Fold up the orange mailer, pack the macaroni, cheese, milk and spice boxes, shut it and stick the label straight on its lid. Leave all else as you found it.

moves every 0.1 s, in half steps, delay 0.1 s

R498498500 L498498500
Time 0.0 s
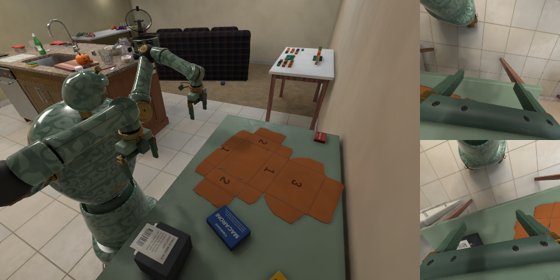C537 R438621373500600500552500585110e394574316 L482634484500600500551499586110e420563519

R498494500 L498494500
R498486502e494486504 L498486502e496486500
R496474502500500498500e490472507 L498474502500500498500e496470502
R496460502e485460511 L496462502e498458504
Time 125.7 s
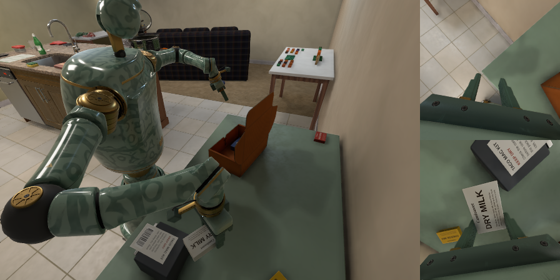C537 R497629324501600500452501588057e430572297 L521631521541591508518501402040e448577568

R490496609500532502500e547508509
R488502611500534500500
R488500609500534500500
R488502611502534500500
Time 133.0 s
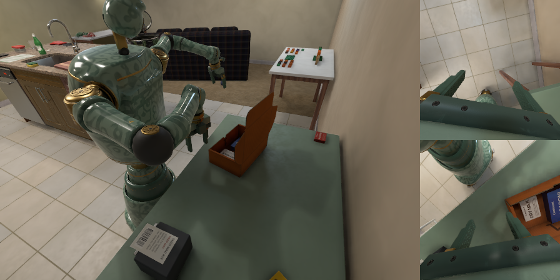C537 R481629407500600500582500557069e457571338 L523631569519597513555501416105e446560584

B498537424
B498539421
B498540418
B498540417
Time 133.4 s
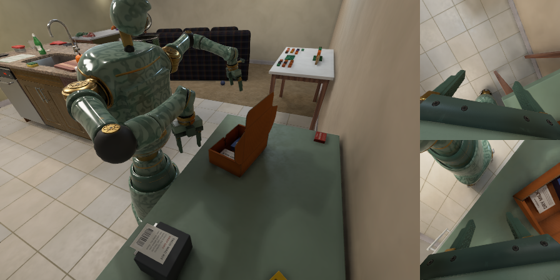C537 R473629405500600500593500536069e433571344 L552631553521597508534501406105e480560585

B498541417
B498540418
B498539420
B498537423
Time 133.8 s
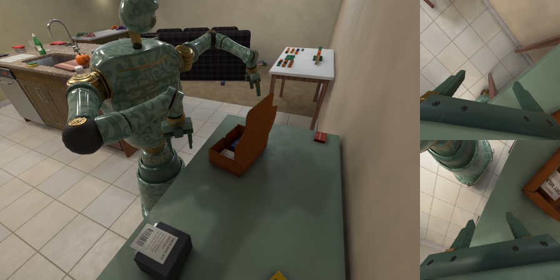C537 R465629405500600500599500516069e411571356 L574631533522597503512501401105e515560578

B498536426
B498533431
B498531437
B498528444
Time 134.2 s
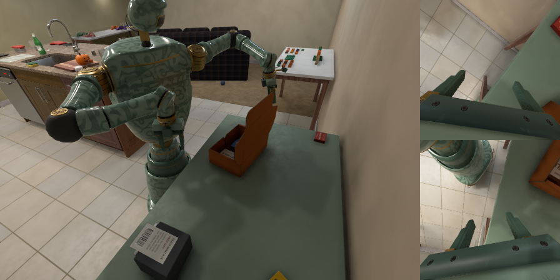C537 R457629407500600500600500494069e394571370 L591631508522597498491501400105e542560566

B498524450
B498520457
B498516466
B499513474
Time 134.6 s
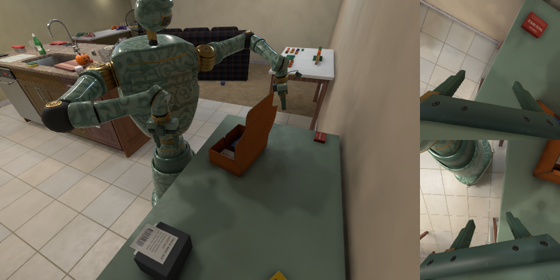C537 R452629409500600500598500480069e385571380 L599631490522597495477501403105e558560555

B499509482
B500504491
hold
hold
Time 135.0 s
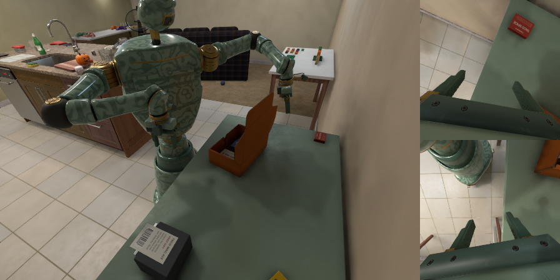C537 R450629410500600500597500475069e383571383 L601631484522597494472501404105e561560552

hold
hold
L510500493496472504500
L521500483495444510500
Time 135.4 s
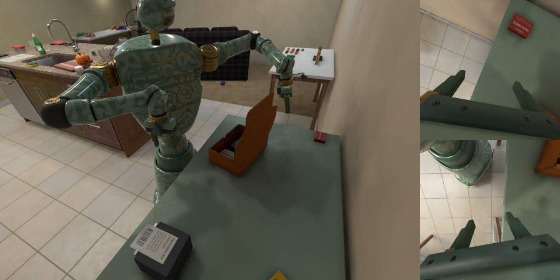C537 R450629410500600500597500475069e383571383 L601631484521598495480499402105e562560551

L525502477495434512500
L525502479495432512500
L523500481493432512500
L523500479493432512500
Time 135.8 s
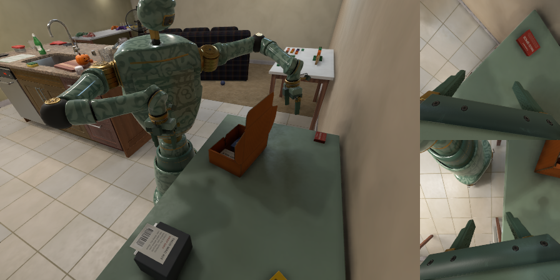C537 R450629410500600500597500475069e383571383 L607632479513599499530495405105e567563543

L525500477493434512500
L525500477493434510500
L525500479492432508500
L527500478490432509500
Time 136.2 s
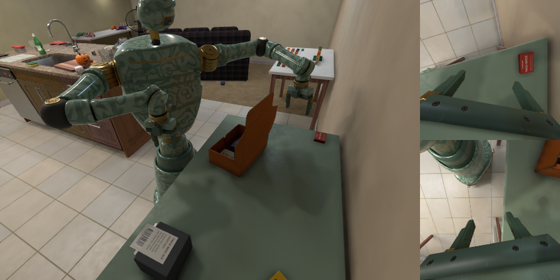C537 R450629410500600500597500475069e383571383 L612632474505600498573495431105e571567536

L527500476490432509500
L527500474490434507500
L527500474488434503500
L529498476488432501500
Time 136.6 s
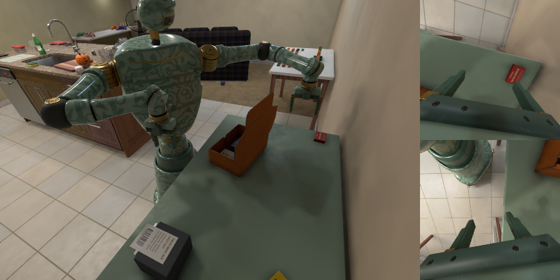C537 R450629410500600500597500475069e383571383 L618632469503600492597495476105e572570530

L529498476488432501500
L529500476488434499500
L531500476488434497500
L531500478488434495500
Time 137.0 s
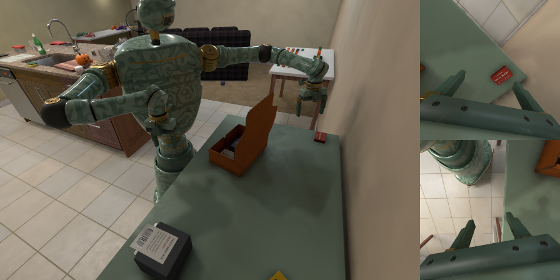C537 R450629410500600500597500475069e383571383 L624632464509599486596495526105e573572527

L531498476488432493500
L531498478488432493500
L531500478488432493500
L531502480488432493500e505504478
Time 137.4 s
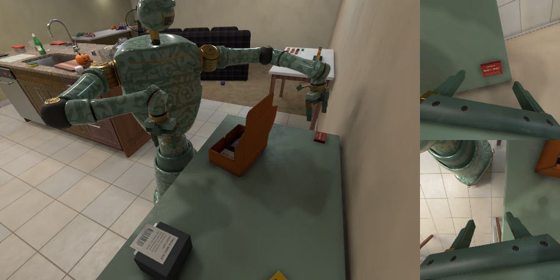C537 R450629410500600500597500475069e383571383 L630632459520597485576495565105e574574523

L531508480488432493500e504504474
L531522482488436495500
L521558485492454496500
L512582491496476496500
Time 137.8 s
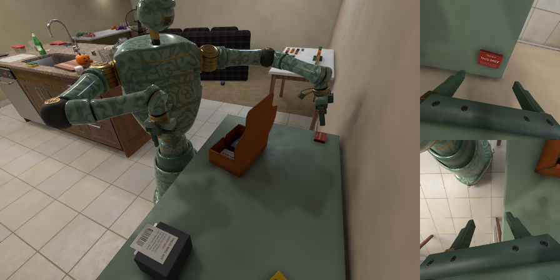C537 R450629410500600500597500475069e383571383 L637636455531594488537499593105e575577516

L504570500498490498500
L498540502
L498516502
hold
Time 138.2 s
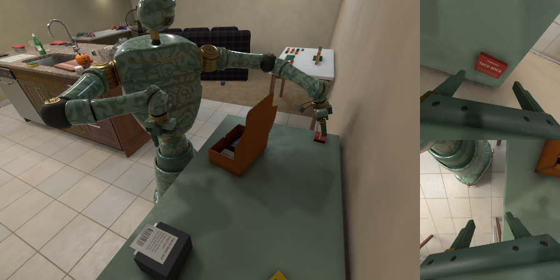C537 R450629410500600500597500475069e383571383 L638649454532594490530500595105e575580514

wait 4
L498498500
hold
L498498500
hold
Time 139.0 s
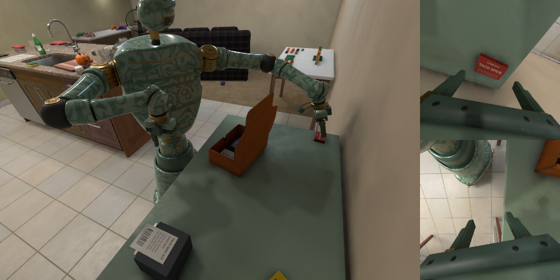C537 R450629410500600500597500475069e383571383 L637649454532594490530500595105e575580514

hold
L504498498500526500500
L508498494500546498500
L506498496498534498500
hold
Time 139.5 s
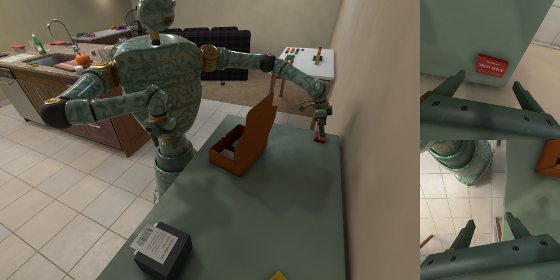C537 R450629410500600500597500475069e383571383 L639649453530594483550500586105e575580515

L498498500500502500500
hold
hold
hold
L500530500
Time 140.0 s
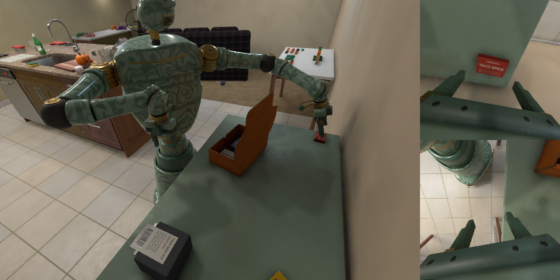C537 R450629410500600500597500475069e383571383 L639649453530594482551500586105e575580515

L498556500500500500490
L498552500
L498530500500500500479
L500514502
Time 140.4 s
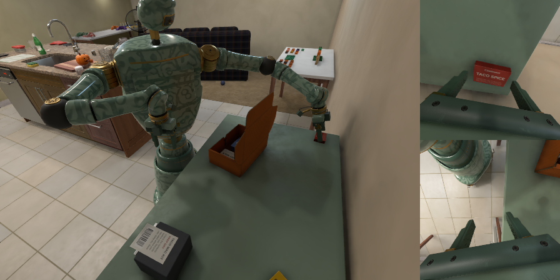C537 R450629410500600500597500475069e383571383 L638658453530594482551500586081e574584513

L500508502
L500506500500500500497
L500502500
L500502500500500500490
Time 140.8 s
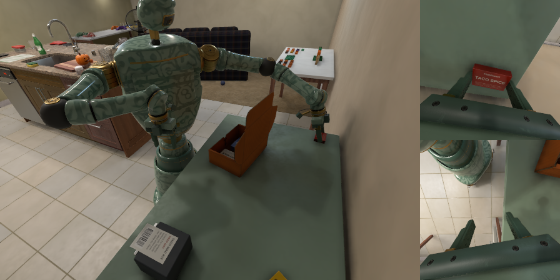C537 R450629410500600500597500475069e383571383 L638659453530594482551500586074e574585512

L500502500500500500490
L500502500500500500497
L500500500
L500496500
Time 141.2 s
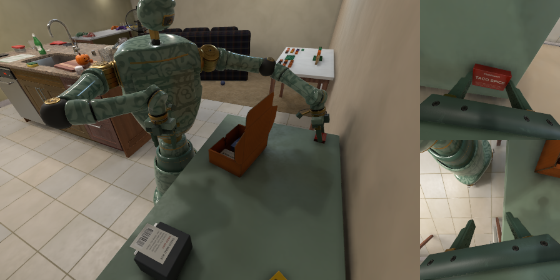C537 R450629410500600500597500475069e383571383 L638659453530594482551500586073e574585512

L498480500
L498458502
L500428502
L498404502500502500500
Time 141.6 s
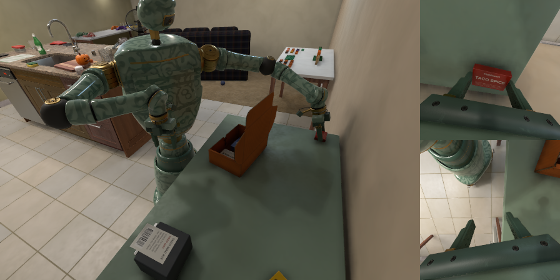C537 R450629410500600500597500475069e383571383 L638654454530594482551500586073e574581515

L488396509500504502500
L475402517500508502500
L450430533500518500500
L427462548500526500500
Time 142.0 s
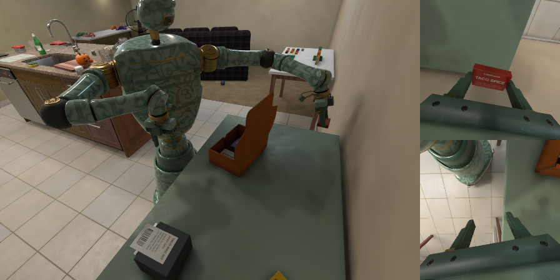C537 R450629410500600500597500475069e383571383 L635633456529594481555500584073e574573526

L411488559500532502500
L405500560500534502500e463452590
L405502560500534502500
L405504558500534502500
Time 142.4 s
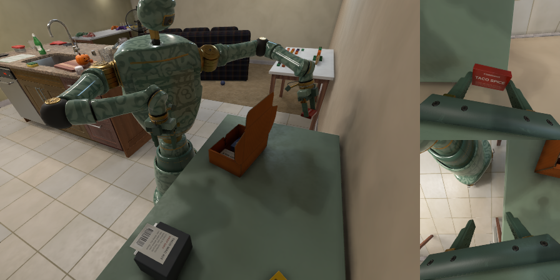C537 R450629410500600500597500475069e383571383 L617630467525594475573500569073e566562545

L401504556502542502500
L399502552500550502500
L400502544500560502500
L404502534500566502500e457492547
